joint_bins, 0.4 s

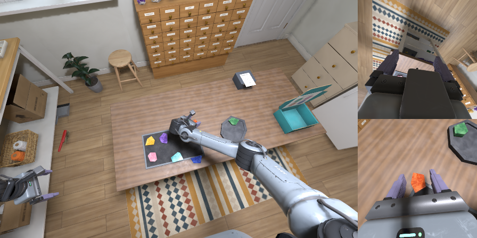R joints 35 13 -72 63 12 -89 -83, 543 -194 926, 33 -63 -71, -80 -59 15, 63. L joints -17 106 -20 110 -44 3 -142, 338 525 1094, 10 -5 -99, 95 31 8, 94. Torso joints 727. Head -13 66. Camera 218 -14 1757, 40 -9 -91, -23 -97 0

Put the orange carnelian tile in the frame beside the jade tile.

127 124 127 119 127 135 130 170 128 128 128 128 128 128 128 255 128 128 128
